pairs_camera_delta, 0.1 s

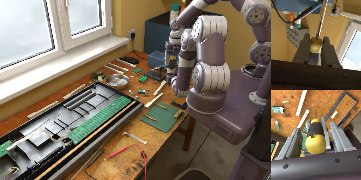R 208 -154 1241, -3 82 57, 100 -2 10, 60. L 207 -111 1267, -8 -52 85, -100 2 -8, 26. Base. Camera 1553, 4 -82 -57

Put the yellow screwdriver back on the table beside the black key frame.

R: position x=+2 y=-23 z=-16 | L: position x=+0 y=+0 z=+0 rotation rx=+0.0 ry=-0.1 rz=+0.0 grip=-10 | base forward=+0 left=+0 turn_left=+0.0
